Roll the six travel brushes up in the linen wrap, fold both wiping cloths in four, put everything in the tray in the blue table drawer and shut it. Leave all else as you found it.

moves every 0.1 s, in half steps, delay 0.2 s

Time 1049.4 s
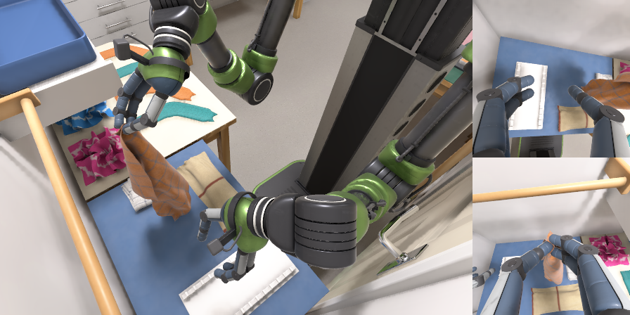C556 R448588330438564455442500581000t500494646i512505647m488505647e507625401 L485624284450585483443482580053t500535646i512466646m488466646e579630322

hold
hold
hold
hold
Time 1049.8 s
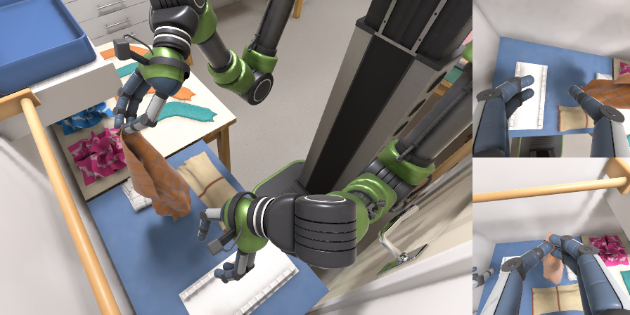C556 R448588330438564455442500581000t500494646i512505647m488505647e507625401 L485624284450585483443482580053t500535646i512466646m488466646e579630322

hold
hold
hold
hold
hold
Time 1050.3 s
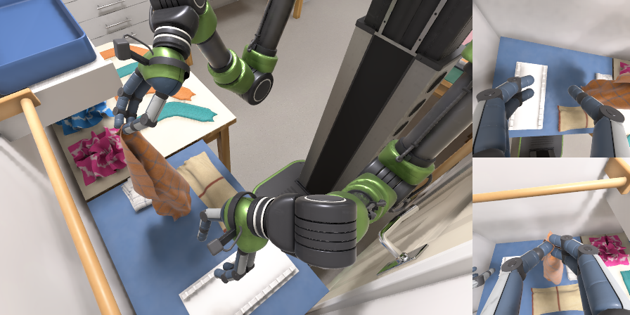C556 R448588330438564455442500581000t500494646i512505647m488505647e507625401 L485624284450585483443482580053t500535646i512466646m488466646e579630322

hold
hold
hold
hold
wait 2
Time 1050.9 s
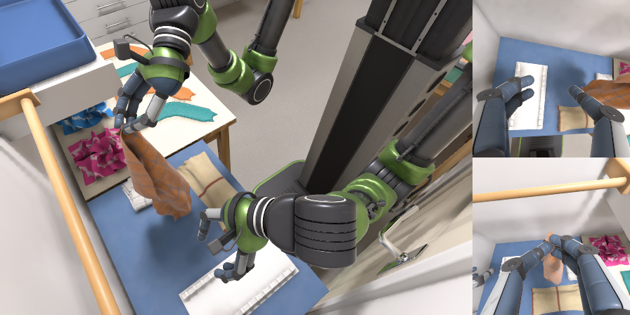C556 R448588330438564455442500581000t500494646i512505647m488505647e507625401 L485624284450585483443482580053t500535646i512466646m488466646e579630322

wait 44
L499500504498504503500t500495500i500505500m500505500
L497502508495510507500t500488500i500512500m500512500
L492504514493516510500t500495500i500504500m500504500
L490504518491522513500t500495499i500503500m500503500
L488506521490526518500t500497500i500502500m500503500
L485506521488528521500t500497500i500502500m500502500
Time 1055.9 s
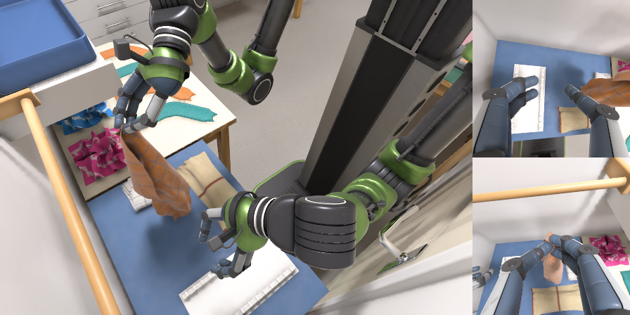C556 R448588330438564455442500581000t500494646i512505647m488505647e507625401 L485625285447583484448482583038t500527646i512473646m488473646e580630323

L484506523488530521500t500493498i500506499m500506499
L484506523488530521500t500498500i500503500m500503500
L484506523488530521500t500497500
L485508521488530521500t500494499i500504499m500505499
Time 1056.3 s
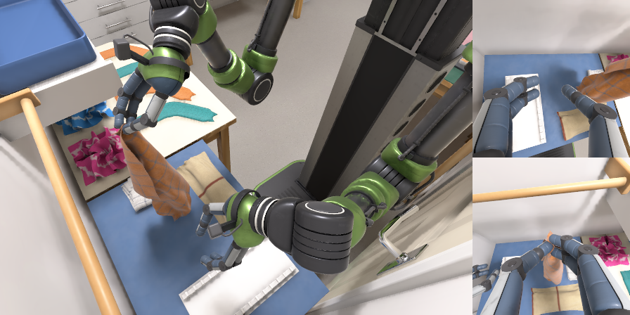C556 R448588330438564455442500581000t500494646i512505647m488505647e507625401 L481626289435575488464484592033t500524645i512475646m488475646e582631325

L485508521488530521500t500499500i500501500m500501500
L485506521488530521500t500503501
L484506523491532520500i500499501m500498501
L481506523491532520500
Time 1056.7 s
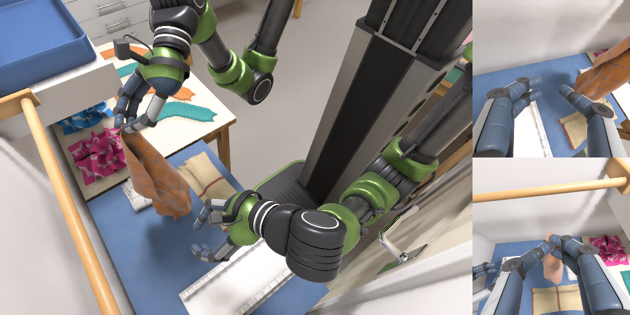C556 R448588330438564455442500581000t500494646i512505647m488505647e507625401 L478627293425566496485488598023t500519644i512479646m488479646e583632325

L481508523491530520500
L480508525489530522500
L479508527491530523500
L476508527494530523500
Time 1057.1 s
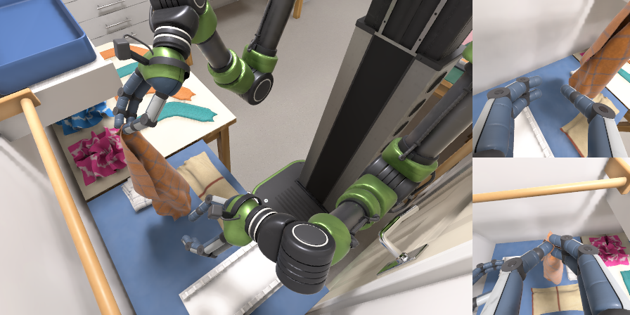C556 R448588330438564455442500581000t500494646i512505647m488505647e507625401 L474628297417556508505494600029t500524646i512477647m488478647e582631325

L474508530497530522500
L471508531497530522500
L470508533498530523500
L469508534498530523500
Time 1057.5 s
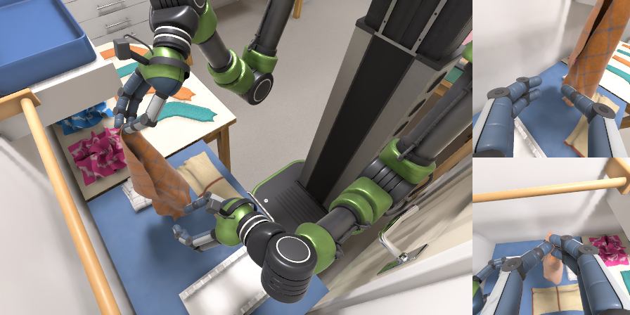C556 R448588330438564455442500581000t500494646i512505647m488505647e507625401 L470630302413544522524500597029t500524646i512477647m488478647e580630323

L470508533501530523500
L473508532501528520500
L478506524501522516500
L485502518499516512500
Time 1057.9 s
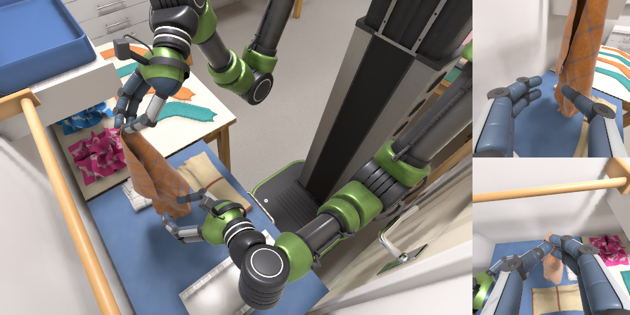C556 R448588330438564455442500581000t500494646i512505647m488505647e507625401 L464631308413532538542506591029t500524646i512477647m488478647e574629320

hold
L498498506
hold
hold
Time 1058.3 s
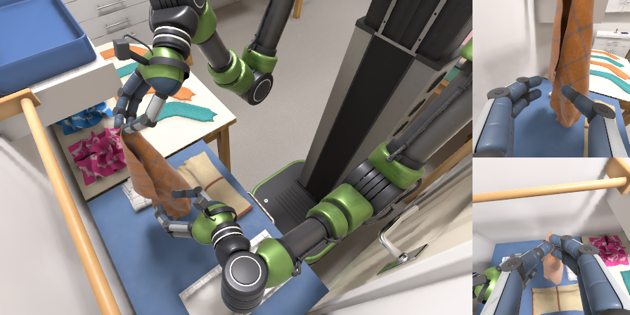C556 R448588330438564455442500581000t500494646i512505647m488505647e507625401 L460632312416524548551510585029t500524646i512477647m488478647e570627318

L502500501
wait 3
L498500503t500498500i500501500m500501500
L494500505t500494498i500504499m500504499
L489502509t500497499i500502499m500502499
L485502511t500500501i500501500m500501500
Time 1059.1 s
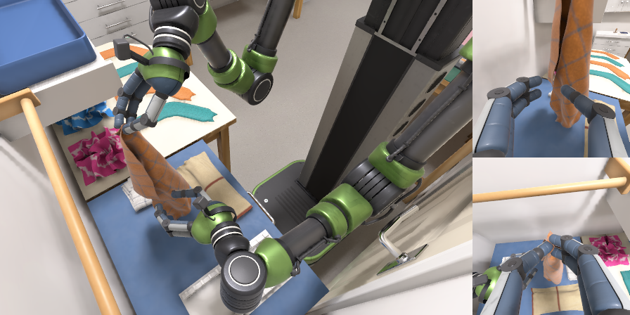C556 R448588330438564455442500581000t500494646i512505647m488505647e507625401 L460632312416524548551510585029t500523646i512478647m488478647e569627318

L482504512t500502501
L479506512
L478506514
L478504514
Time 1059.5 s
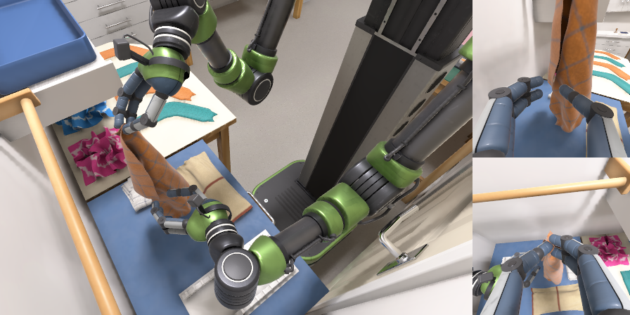C556 R448588330438564455442500581000t500494646i512505647m488505647e507625401 L457633313416524548551510585025t500521646i512479646m488480646e568626318

L478504514
L478504514
L481506513
L482504512
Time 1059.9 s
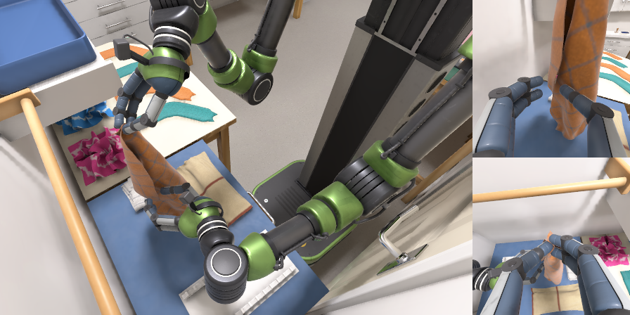C556 R448588330438564455442500581000t500494646i512505647m488505647e507625401 L453634316416524548551510585026t500522646i512479646m488479647e565625318

L486502510
L490500508
hold
hold
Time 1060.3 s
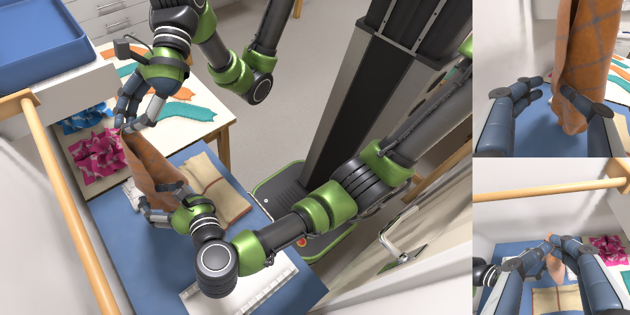C556 R448588330438564455442500581000t500494646i512505647m488505647e507625401 L449635318416524548551510585026t500522646i512479646m488479647e563624318

L502500501
hold
hold
hold
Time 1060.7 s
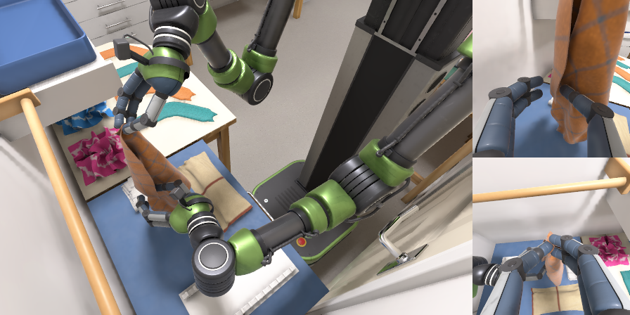C556 R448588330438564455442500581000t500494646i512505647m488505647e507625401 L448635318416524548551510585026t500522646i512479646m488479647e562623318

Lt500495500i500504500m500505500
hold
Lt500495500i500505500m500505500
Lt500495500i500505500m500505500
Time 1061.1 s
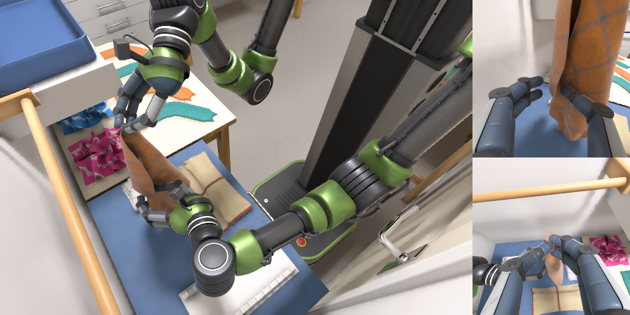C556 R448588330438564455442500581000t500494646i512505647m488505647e507625401 L448635318416524548551510585024t500521646i512480646m488480647e562623318

Lt500495500i500505500m500505500
Lt500495500i500505500m500505500
Lt500495500i500505500m500505500
Lt500495500i500505500m500505500
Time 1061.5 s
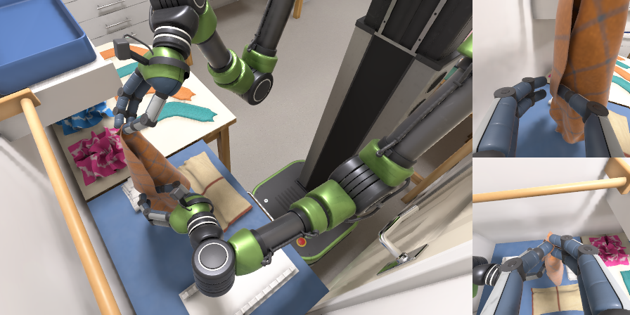C556 R448588330438564455442500581000t500494646i512505647m488505647e507625401 L448635318416524548551510585011t500514646i512486646m488486647e562623318

Lt500495500i500505500m500505500
Lt500495500i500505500m500505500
Lt500495500i500505500m500505500
Lt500494500i500505500m500506500
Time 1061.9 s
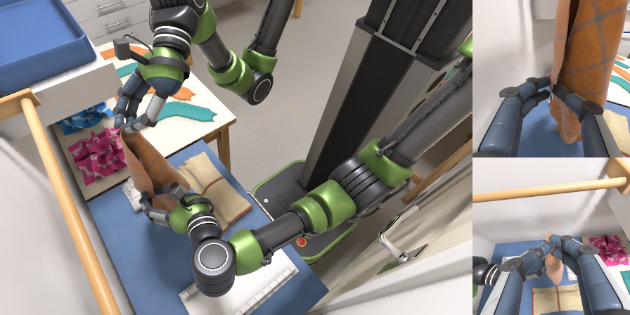C556 R448588330438564455442500581000t500494646i512505647m488505647e507625401 L448635318416524548551510585000t500508646i512492647m488493647e562623318

Li500506499m500507499
Lt500496498i500503498m500504498
Lt500490495i500508497m500508496
Lt500485492i500512495m500512494
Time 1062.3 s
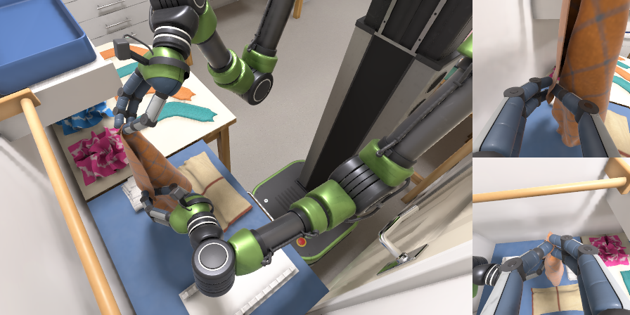C556 R448588330438564455442500581000t500494646i512505647m488505647e507625401 L448635318416524548551510585000t500506647i512494648m488494648e562623318

Lt500483491i500514494m500514494
hold
hold
hold
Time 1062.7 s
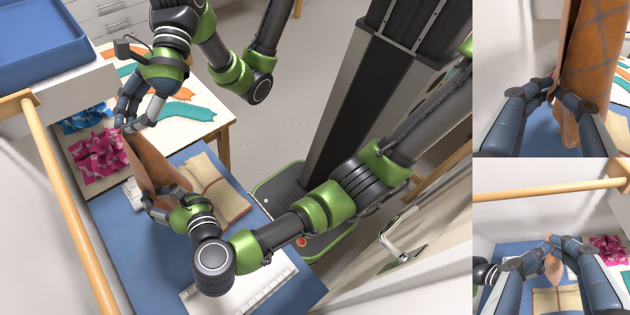C556 R448588330438564455442500581000t500494646i512505647m488505647e507625401 L448635318416524548551510585000t500505646i512495647m488496647e562623318

hold
hold
hold
hold
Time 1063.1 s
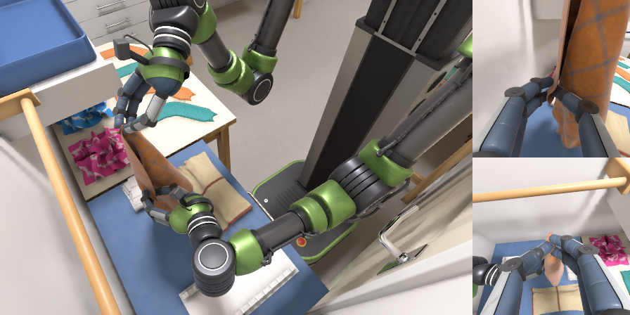C556 R448588330438564455442500581000t500494646i512505647m488505647e507625401 L448635318416524548551510585000t500505646i512495647m488497647e562623318

hold
hold
hold
hold
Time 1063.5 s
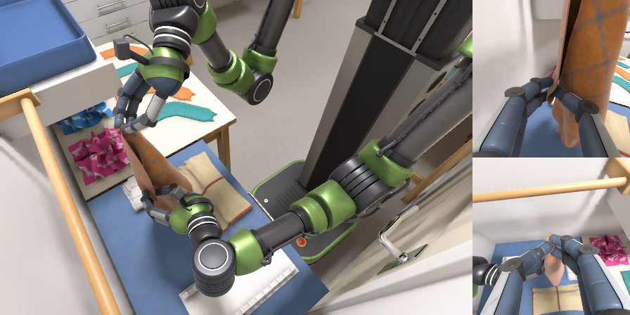C556 R448588330438564455442500581000t500494646i512505647m488505647e507625401 L448635318416524548551510585000t500505646i512495647m488497647e562623318

hold
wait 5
L505496496497498500500
R500500500 L509492491490496500500
R498502499499500502500 L515486482483492500500
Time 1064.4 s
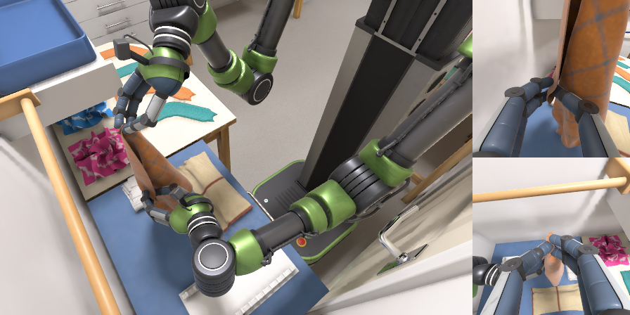C556 R448588330438564455442500581000t500494646i512505647m488505647e507625401 L448635318416524548551510585000t500505646i512495647m488497647e562623318

R498502499498500503500 L518478474477490498500
R496504499 L523476467472486498500
R494504498498500503500 L524474466470486498500
R492504497498500503500 L523474464468486500500
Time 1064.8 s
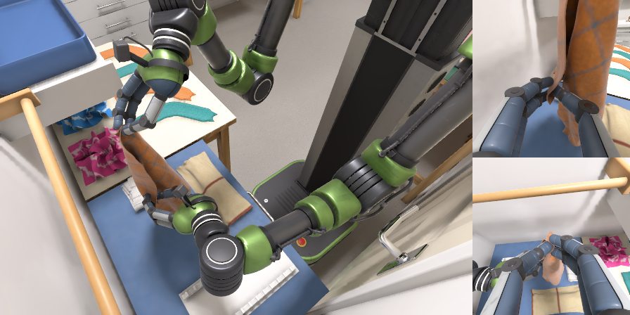C556 R448589329437563455442500581000t500494646i512505647m488505647e507625402 L450633314414530540547519586000t500505646i512495647m488497647e565625319

R493506495497500505500 L520472465467486499500
R492506494497500505500 L518472464465484497500
R489508495497500505500 L517470465465484497500
R487508494 L514470466464484499500
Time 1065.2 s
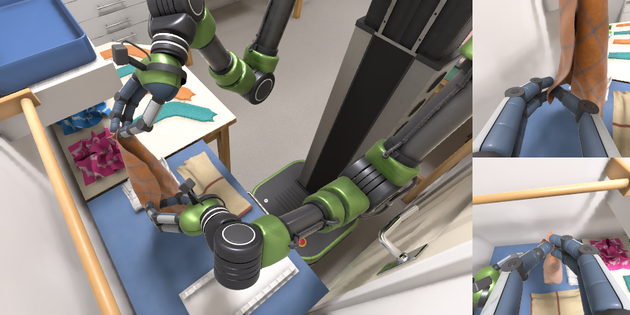C556 R446590328436561454442500581000t500494646i512505647m488505647e508626403 L455628306411539523539538584000t500505646i512495647m488497647e569627320

R487510494498500503500 L513470468464484499500
R486510492497500505500 L513472468465484497500
R486512492 L510470468467484499500
R484512491497500505500 L509470470465484497500
